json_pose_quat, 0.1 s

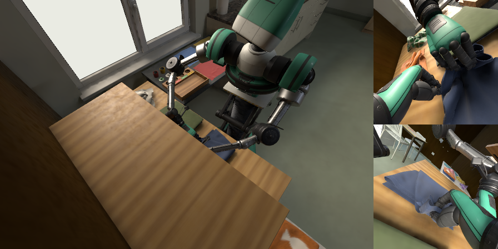R 434 -92 41, 1 26 -96, 4 96 26, 0, tips 20 43 123, 22 58 127, 9 54 126, -12 48 122, -28 51 110. L 544 -67 42, 0 -1 -100, -6 100 -1, 0, tips 15 -42 125, 22 -54 127, 3 -52 125, -12 -47 122, -28 -49 109. Base. Camera 824 254 949, -41 -41 -81, -65 76 -6
{"right": {"position": [0.434, -0.092, 0.041], "rotation": [0.000, -0.021, -0.991, -0.134], "gripper": 0.000, "thumb": [0.020, 0.043, 0.123], "index": [0.022, 0.058, 0.127], "middle": [0.009, 0.054, 0.126], "ring": [-0.012, 0.048, 0.122], "little": [-0.028, 0.051, 0.110]}, "left": {"position": [0.544, -0.067, 0.042], "rotation": [0.001, -0.032, 0.999, -0.005], "gripper": 0.000, "thumb": [0.015, -0.042, 0.125], "index": [0.022, -0.054, 0.127], "middle": [0.003, -0.052, 0.125], "ring": [-0.012, -0.047, 0.122], "little": [-0.028, -0.049, 0.109]}, "base": [0.000, 0.000, 0.000]}

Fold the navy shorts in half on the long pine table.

{"right": {"position": [0.434, -0.094, 0.039], "rotation": [0.001, -0.021, -0.992, -0.124], "thumb": [0.021, 0.080, 0.099], "index": [0.019, 0.029, 0.112], "middle": [0.005, 0.040, 0.118], "ring": [-0.012, 0.047, 0.122], "little": [-0.028, 0.050, 0.110]}, "left": {"position": [0.544, -0.068, 0.039], "rotation": [0.003, -0.032, 0.999, -0.005], "thumb": [0.022, -0.087, 0.096], "index": [0.018, -0.024, 0.112], "middle": [0.005, -0.041, 0.118], "little": [-0.028, -0.050, 0.109]}}
